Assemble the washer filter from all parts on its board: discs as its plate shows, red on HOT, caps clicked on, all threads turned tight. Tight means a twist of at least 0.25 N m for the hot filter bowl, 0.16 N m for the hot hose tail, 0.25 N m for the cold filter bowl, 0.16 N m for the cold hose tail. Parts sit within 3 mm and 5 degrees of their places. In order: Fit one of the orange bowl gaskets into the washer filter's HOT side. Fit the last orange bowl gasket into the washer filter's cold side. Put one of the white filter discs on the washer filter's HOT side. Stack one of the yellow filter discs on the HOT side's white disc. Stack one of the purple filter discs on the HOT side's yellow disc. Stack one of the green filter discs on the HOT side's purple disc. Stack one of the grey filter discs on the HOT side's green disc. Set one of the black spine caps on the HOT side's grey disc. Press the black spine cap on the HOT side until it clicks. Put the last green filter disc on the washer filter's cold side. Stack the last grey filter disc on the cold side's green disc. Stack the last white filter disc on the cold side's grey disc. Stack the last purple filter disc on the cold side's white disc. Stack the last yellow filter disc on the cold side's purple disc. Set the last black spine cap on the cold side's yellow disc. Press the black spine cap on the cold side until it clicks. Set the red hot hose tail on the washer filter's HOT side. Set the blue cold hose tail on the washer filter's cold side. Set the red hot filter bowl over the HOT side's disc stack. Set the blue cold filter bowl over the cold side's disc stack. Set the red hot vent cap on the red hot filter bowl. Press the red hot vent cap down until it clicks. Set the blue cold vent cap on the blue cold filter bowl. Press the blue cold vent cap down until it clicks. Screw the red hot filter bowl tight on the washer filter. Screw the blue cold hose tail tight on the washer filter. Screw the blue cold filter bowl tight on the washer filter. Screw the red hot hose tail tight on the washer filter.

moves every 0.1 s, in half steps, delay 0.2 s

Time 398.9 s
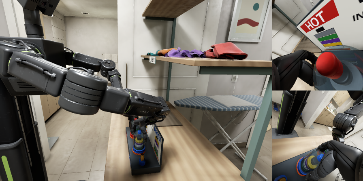C515 R503596384500600500439500579069t513498605i520579605m505580606r492534555l482533550e465525325 L495612432500600500446500416041t512487605i520434605m505434605r492466556l482467550e450527467

Rt499512500i500488500m500488500 Lt500488500i500512500m500512500
R497498501500500500500t499511500i500489500m500489500 Lt500494500i500507500m500506500
R497498501500512500500t500502500i499500500m500500499 L497500501500512500500t501493498i500502499m500502499r500500499l500500499
R498498499500538500500t500511500i499496500m500496499r500501498l500501498 L497500501500538500500t501485495i499505498m500505497r500500497l500500498
R498500499500570500500t501521498i499492500m500492498r500500497l501500498e477490452 L497500501500568500500t502478492i499509497m500509496l501500498e498486548
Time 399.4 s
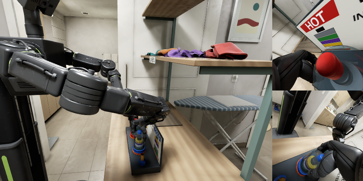C515 R503596384500600500439500579052t513506605i520571606m505571606r492534555l482533550e465525325 L495612432500600500446500416022t513478605i520443605m505443605r492466555l482467550e450527467

R498500499498598499500t502523497i499489499m500489498l501500498 L499498504500596500500i499510497l501499498e490490577
R497498501500616500500t502523496i499486498m500486497r500500498l501500498 L497498503500614500500t501479493i499511497m500511496r500500498l501499498e478508600
R497500501501624498500i499485498m499485497r500500498l500500498 L499498502498622499500r500500498e468518612
R498500499501624498500r500500498l500500498 L499498502498620499500r500500498l500500498
R498498499503612499500i498486499r500500498l500500498e488450475 L499498502498610499500t501479492r500500498l500500498
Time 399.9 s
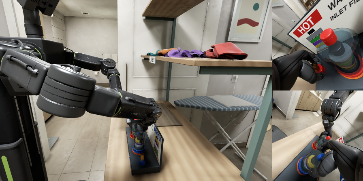C515 R503597383500600498497502600049t513509605i521571605m506572605r492534552l483533547e459520313 L495613432499600501407499462019t513476604i520445605m505444604r492466552l483466547e448526481

R496498501504600499500e484482478 L499496502499600497500
R495500502504594499500m500486498r500500498l500501498e478522478 L497498501500596500500r500500498l500500498
R496500501503604499500 L498498499500604500500e495464526
R500498500501610496500 L498498499500608500500
R501498498501602496500t504523496r500501499l500501499 L498496499498596499500r500499499l500499499
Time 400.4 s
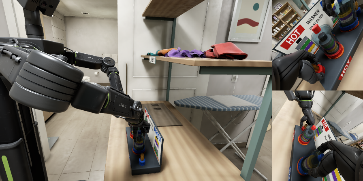C515 R502597384498600499569502573049t511509605i520571605m505572605r492534549l482534544e455518308 L495613432499600501408499540019t513476604i520445605m505444604r492466549l482467544e445522492

R501498498502584494500 L498496499496580499500
R501498498501570496500 L500496500498564499500
R500498500501562498500e508520513 L501496498498558499500e520464448
R498498499501548498500r499501499 L500496500500546500500t502478492r499499499l500499500
hold
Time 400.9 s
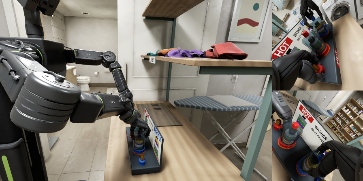C515 R503597384500600500596500529049t514508605i520571605m505571605r492534548l482535543e454526309 L495613432500600500438501578019t513477604i520446605m505445604r492466548l482466543e448512486

Li499507498m499508497
R498498499498504499500
hold
hold
Rt500524496m500488498r500501499
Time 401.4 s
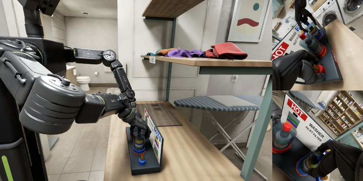C515 R503597384500600500599500517049t514508605i520570605m505571605r491535547l482535543e455528311 L495613432500600500448500586019t513477604i520445605m504445605r491465547l482465543e449511483

Rt500517498i499491500m500491499 Lt500484495i499506498m500506497
R498498499500496500500t500505500i500497500m500497500r500501500 L498498499500496500500t500495499i500502500m500502500
R498498499500484500500t500499500i500501500m500501500r500499500 L498498499500484500500t500501500i500499500m500499500
R498498499500444500500t500499500i500501500m500501500 L498498499500446500500t500501500i500499500m500499500
R496500501499406502500t500499500i500502500m500502500 L498498499501408498500t500501500i500498500m500498500
R496498501500386500500t499498500i500502500m500502500 L496498501500388500500t500501500i500497500m500497500e484546539
R496498501502384501500t499493500i500506500m500506500r500500501l500500501e512436496 L496498501500386500500t501505500i500493500m500493500r500500501l500500501e477572541
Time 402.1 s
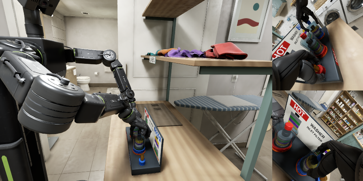C515 R503597384499600499595501532053t515506605i520572606m505572606r491535547l482535543e454525309 L496613432500600500436500577023t513480604i520444605m504444605r491465547l482465543e448512486

R497496501504392499500t499492500i500508500m500508500r500501504l500499503 L495498502500394500500t501508499i500492500m500492500l500502502e477586530
R504494499503404499500t499495500m500508499r500499504 L494498504500402500500t501508499i500493500r500501505l501502505
R509492499503412497500i499502500m500503500l500499505e517492519 L494500506500408500500t500504500m501496500r500501504l500501503
R506494500501412496500t499500500i499498500m500499500r500498503e507534515 L496500505500410500500t500500501l500500502
R499496502503396499500r500499503l501499503 L497500501502398501500r500500502l500500501
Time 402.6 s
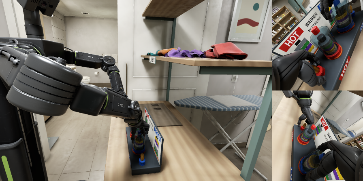C515 R502597383499600499547502588070t514499605i520582606m505582605r492535551l482534546e457515310 L495612432500600500401500514041t513489604i520435605m504435605r491465550l482467546e445525490

R495496502502376501500 L498500499502380501500e515536419
R494496504504360501500r500500502 L496500499502366501500t500499500r500500502l501500501e525516392
R495496507504358501500l500500501e553526597 L496500499503364499500l500500501e532484371
R495496507504392501500e545514583 L496498499503396499500r500500502l500500501e527474391
R496494505502436501500r500501501 L498494499503438497500l500500501
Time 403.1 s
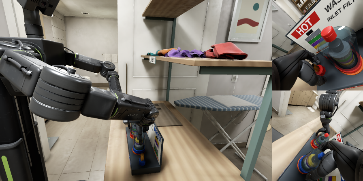C515 R503597383501600498472502596068t513499605i520579606m505580606r492533554l482533550e462524319 L495613432499600499419499441041t513488605i520434605m505434605r491466554l482467548e448530475

hold
Ll501500501
hold
hold
Rt500504500i500496500m500496500 Lt500495500i499505500m500505500l500501501
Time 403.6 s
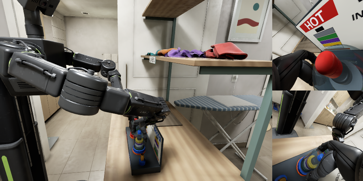C515 R503596384500600500439500579068t513499605i520579606m505580606r492534555l482533550e465525325 L495612432500600501446500416040t513487605i520434605m505434605r491466555l482467549e450527467

R497500501500498500500t500509500i500491500m500490500 L497500501500498500500t500489500i499511500m500510500
Rt500511500i500489500m500489500 L497498501t500488500i500511500m500512500
R497498501500506500500t500510500i500490500m500488500 L497498501498504499500t500494499i500505500m500506500
R497498501500532500500t500499500i500501500m500499500 L497498501498532499500t500495498m500502499l501500499
R498498499500566500500t500508500i500498500m500496499r500500499l500500499 L497498501500566500500t501486495i499506498m500504497r500500498l501500498
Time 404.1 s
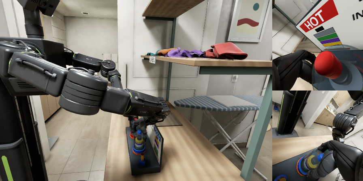C515 R503597384500600500438500579053t513507605i520572606m505572606r492534555l482533550e465525325 L495612432500600501447500415022t513478605i520443605m505443605r491466555l482468550e450527467

R498500499498600499500t501518498i499493499m500492497r500500497l501500498e464484433 L497498501500598500500t502478492i499510496m499508496e493480569
R498498499500622500500t502524497i499489499m500489497 L497498501500620500500i499510497r500500498l501500498e481500599
R498498499500624500500t502521497m500488498l501500498 L497498501500620500500t502479493i499511497m500509497r500500498l501500498e471514608
R498498499503616499500t502523496i499485499m500485498r500500498l501500498 L497496501498614499500r500500498e467518601
R497498501503606499500r500500498 L499496502498604499500r500500498l500500498
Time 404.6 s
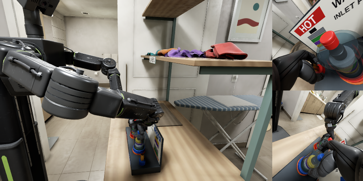C515 R503597383500600498487502599050t513509605i520572605m505572605r492534553l483533549e459521313 L495613432499600500411500454020t513476604i520444605m504444604r491466553l483468548e448526480

R496498501503598499500m500485497r500500498l500500498e489470482 L500496500498596499500r500500498l500500498
R493498502504592499500r500500498l500500498e483508481 L498496499498590499500
R495498502504588499500e472550478 L498496499500588500500i498511497r500500498l500500498
R496498501503602499500r500500498l500500498 L496498499500600500500e503456510
R498498499501618498500 L497498497500614500500
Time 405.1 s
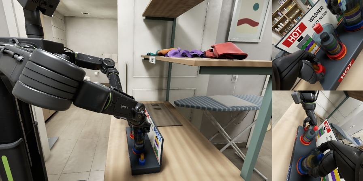C515 R502597384499600499554502584049t512509605i521571605m505571605r492534550l482533546e455518308 L495613433500600500402500522020t513476604i521444605m505444604r492466551l482467546e444523492

R501496498499614496500t506524496r500501498l500501498 L498498499498608499500r500499498l500499499
R501496498500592494500e505538517 L500494500497586497500e530438432
R498496499501568496500e509522516 L500494500498562499500e518470453
R498496499501542498500 L498496499500538500500
Ri497487499r499501499l500501500
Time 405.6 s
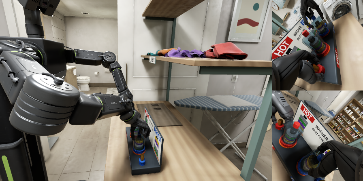C515 R503597384499600500595501531049t513508605i521571606m505571605r492534548l482534543e454528310 L495613432501600500438501578020t512477604i520445605m505444604r492465548l482467544e448512485

Lt503477492r500499499l500499499
hold
hold
L496498499500500500500
hold
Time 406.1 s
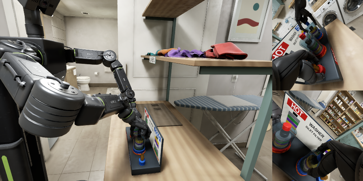C515 R503597384499600500599501517050t514508605i520571606m505570605r491535547l482535543e455529311 L495613432500600500448500586020t513477604i520445605m505445604r492464547l482466543e449512484

hold
hold
Rt500524496m500488498r500501500
R496494501
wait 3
R498494499501498498500t500512499i499493500m500493499 L496496501500496500500t502488497i499505499m500504499
R497494501501488498500t501500500i500499500m500499500 L496496501500486500500t500501500i500501500m500501500
R496496501500452500500t500499500i500501500m500501500 L498498499500452500500i500499500m500499500
R496496501500414500500t500499500i500502500m500502500 L499498497498414499500t500502500i500499500m500499500e494512517
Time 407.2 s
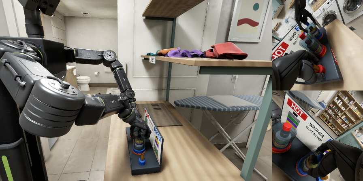C515 R503597384500600500598500518050t514508605i520571606m505571606r491536547l482535543e455529311 L495613432500600500448500585020t513477604i520444605m505444605r492464547l482465543e449511484

R494498500499384502500t499499500i500502500m500502500 L498498499498386499500t501501500i500497500m500498500e486546535
R496498501500372500500t499497500i500502500m500502500 L496498501500376500500t502501500i500497500m500497500e473584548
R497496501503378499500t499492500i500508500m501507500r500498502l500500501 L494500504501380503500t503506500i500491500m500491500r500500502l500500502
R504494499503390497500i500508499m501507499r500498503l501498503 L494500506501388503500t503506499r500501503l500501503
R507494498503396497500i500506499m502506499r500499506l500498504 L494500506502394501500t501505500r500502504l501502505
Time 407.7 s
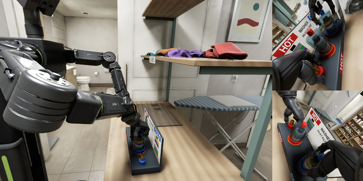C515 R501597383498600498568503573058t514505605i520576606m504576606r491536547l482535543e454520307 L496612431501600499408501540029t511483605i520441605m505441605r492464547l482465543e446520490

R506494500503388499500t499499500i500499500m501501500r500499505l500499502 L494500504502386501500t500502500r500501505l500500503e510542446
R499494504504376501500m500498500l500500501 L497498503503378499500t499500500l500500503
R495494507506366502500r500500502l500500501 L497498501501368498500r500500503l500500502e516536412
R495494507506370502500r500500502 L497498501503374499500m500500501e520514399
R495494507504406501500 L496498501503408499500r500500502
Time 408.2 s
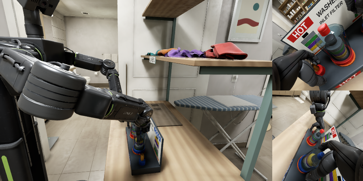C515 R503597383500600497498503600069t513499605i520580606m505581605r491534554l482533547e459523314 L496613432499600500407499464041t513488604i520434605m505434605r492466553l482466548e447530482

Rl501500501 L496498501l501500501
R495496502500480500500l501500501
Rl501500501 L496498501500494500500
Rl500500502
Rt500499500i500501500 Lt500499500i500501500m500501499
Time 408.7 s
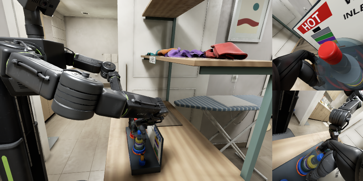C515 R503596383500600500450500587068t513499605i520580606m505580605r492534555l482533548e463526321 L495613432500600501435500424041t513488604i520434605m505434606r492466555l482467550e449530472

Rt500504500i500495500m500494500 Lt500494500i500506500m500507499e502492494
R497500501500498500500t500510500i500489500m500488500 Lt500488500i500512500m500512500
Rm500488500 Lt500488500i500512500m500512500
R497498501500500500500t500509499i500490499m500493500 Lt500490500i500505500m500505500
R497498501500520500500t500498500i500501500m500499500 L497498501500520500500t500501500m500501499e504486506
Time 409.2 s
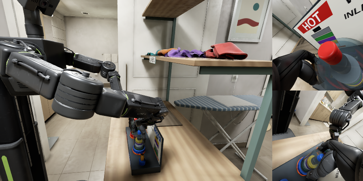C515 R503596384500600500449500586053t513506605i520572606m505572605r492534555l482533550e463526322 L495613432500600500435500424023t513479604i520443606m505443606r492466556l482467550e449529471

R498498499500552500500t500508500i500497500m500496499r500500499l500500499 L498498499500548500500t501492498i499506498m500505498r500500499
R498498499499588497500t501518499i499493500m500491498r500500497l501500498 L497498501500582500500t502484495i498511497m499510496r500500497l500500498
R498498499499616497500t502524497i499489499m500488497e462472434 L496498501500608500500t502477492i498513496m499513495e480498588
R496498499501618498500t502521497l501500498 L496498501500610500500t501481494i498510497m500510496e471510596
R496498501503604499500t502522496i499486498m500485497r500500498l501500498 L496498501498598499500t500485495i499508498m500508497r500500498l500500498
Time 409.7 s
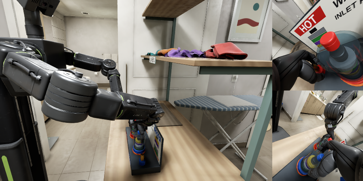C515 R503597383500600498485502599050t512509605i520572605m505572605r492534553l482533548e459524314 L496613432500600501413500451020t513477604i520445605m505444605r492466553l482467548e449526478

R496496501504574499500r500500498 L497498501498568499500t500483494i499510497m500510496r500500498
Ri498486499r500500498l500500498 L497496501498540499500t500480493i498511497m500511496r500500498l501500498
Ri498487499r500500498l500500498 Li498512496r500500498l501499498
Lt500483494i498510497m500510496r500500498
Rr500500498l500500498 Lt499486496i499508498m500508497r500500498l500500498
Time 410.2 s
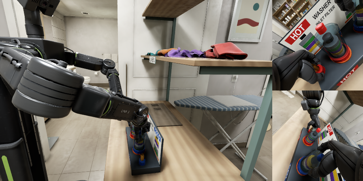C515 R503597384500600500533500594050t513509605i520571605m506571605r492533551l482533546e456519309 L495613432500600500400500495019t514477604i520445605m505444605r492466551l483467546e445527489

Lr500500498l500500498
hold
Lr499499499l500499499
Rr500501499l500501499 L496496501
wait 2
R496498499500530500500 L496494501500526500500t498486495r500499499l500499500
R496498501500560500500 L496494501500554500500t498484495e498476518
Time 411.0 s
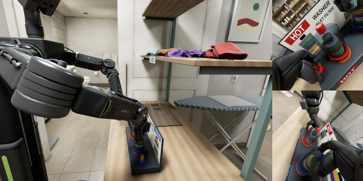C515 R503597384500600500533500594050t513509605i520571605m506571605r492534548l482534543e456518309 L495613432500600500400500496020t513477604i520445605m505444605r491465548l482465543e445527489

R493498502500590500500t503522497r500501499l500501500e484522486 L496496501500584500500t499482494i498509497m500509497r500499499
R495498502500606500500 L496494501500598500500t500479492i498511496m500511495e499462521
R497496501501602496500 L496494501500594500500e499468516
R498496499502588494500 L496494501500580500500
R498494499502560494500 L497494501498552499500m500511496
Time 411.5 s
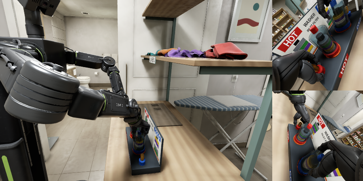C515 R502597384498600499576502564050t512509605i520571605m505571605r492535547l482535543e454522307 L495613432499600501410499544019t512477604i520445605m505444605r491464547l482465543e444521493

L497494501498528499500
hold
hold
R497496501
hold
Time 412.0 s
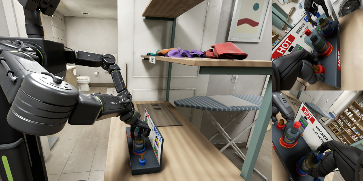C515 R503597383500600500591500543050t514508605i520571605m505570605r492535547l482535543e453526308 L495613432500600500423500563019t512477604i520445605m505444605r491464547l482465543e445518492

R497496501500508500500
R496496501500524500500t501524496m499487498r499501500
R496496501500542500500
R496496501500560500500
R496496501501560498500
R497496501501542498500
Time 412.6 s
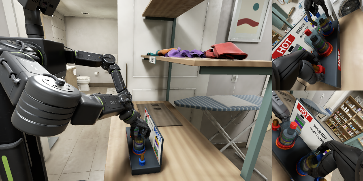C515 R503597383499600500597501526049t514508605i520571605m505570605r491536547l482535543e454528310 L495613432500600500422500563019t512477604i520445605m505444605r491464547l482465543e445518492

hold
Rt500523496
hold
hold
R496496501500498500500t500513499i500493500m500493499 Lt500488497i499506499m500506498
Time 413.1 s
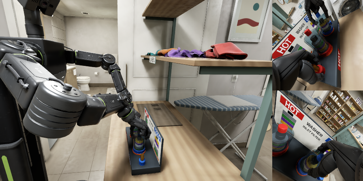C515 R503597384500600500600500507050t514508605i520571605m504570605r491536547l482535543e455530312 L495613432500600500422500563019t512477604i520445605m505444605r491464547l482465543e445518492

R496496501500490500500t500501500i500499500m500499500 L497494501500492500500t500499500i500501500m500501500
R496496501500456500500t500499500i500501500m500501500 L496494501500470500500t500501500i500499500m500499500
R496496501500418500500t500499500i500502500m500502500e485466469 L496496501500446500500t500501500i500498500m500498500
R496498501500388500500t500498500i500502500m500502500 L496496501501428498500t500501500i500498500m500498500
R496498501500378500500t500498500i500502500m500502500 L497496503501422498500t500502500i500497500m500498500
R497498501502382501500t499493500i500507500m501507500r500499502l500499502e512438496 L499498504501440498500t500507500i500493500m500493500r500501502l500501501
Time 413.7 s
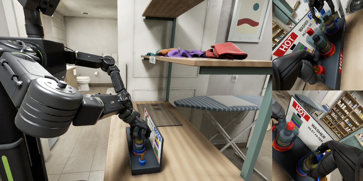C515 R502597384499600499591501541055t514506605i520574605m504573606r491536547l482535543e454526308 L495612432499600500410500544025t512480604i520443605m505442606r491464547l482465543e443524495

R500496500503392499500i500508500m501507500r500499503l500499503 Lt501507500i500492500m500492500r500502505l500502504
R504494499503400499500i500506500m501507499r501497504l501498503 L497500501500486500500r500500504l500501503
R504494499503404497500i500501500m501502500r500499505l501499504e523490525 Lr500500502l501501504
R503494503503400499500i500498500m500499500l500500503 L497498501500500500500r500500502l500500503
R499494504503390499500m500498500
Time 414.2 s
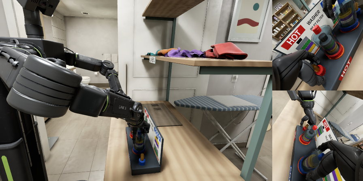C515 R503597383499600498532502595070t513499605i520581605m505582605r492533552l482533547e456517309 L495612432500600500402500519040t513487604i520435606m505434606r492465551l482466547e442529495

R496494505504380501500r500500502l500500501e534540556 L497500501
R494496504504374501500l501500501 Lr500500502l500500501
R496496505504374501500
R496496505502402501500r500500501 Lr500500502
R497496503502440501500l500500501
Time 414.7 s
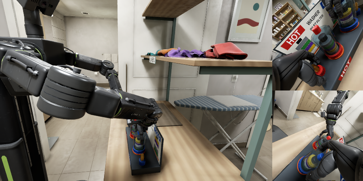C515 R503597383500600499461501592068t513499605i520580605m505580605r491534555l482533549e462524319 L495612432500600500402500519041t513487604i520434605m505433606r492466554l481466549e442529495

hold
hold
R496498501
hold
hold
